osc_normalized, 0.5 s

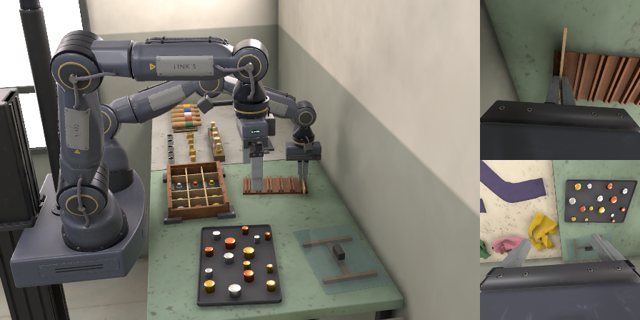R 427 -369 364, 0 0 -100, 0 100 0, 110. L 677 203 33, 0 0 -100, -99 15 0, 3. Base. Camera 291 -1314 840, 11 90 -43, 99 -13 -3

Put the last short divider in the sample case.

[0.000, 0.000, 0.000, 0.000, 0.000, 0.000, -1.00, -0.002, -0.001, 0.200, 0.000, 0.000, 0.000, 1.00, 0.000, 0.000, 0.000]
